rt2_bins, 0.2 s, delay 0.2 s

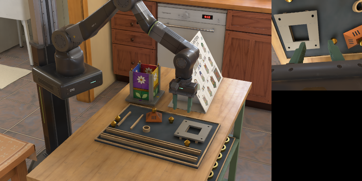R 711 135 119, -1 0 -100, -93 -37 1, 52. Base. Camera 1669 -990 958, -66 59 -46, 67 74 -1

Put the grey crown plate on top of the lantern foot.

0 129 128 117 128 128 128 134 128 128 128
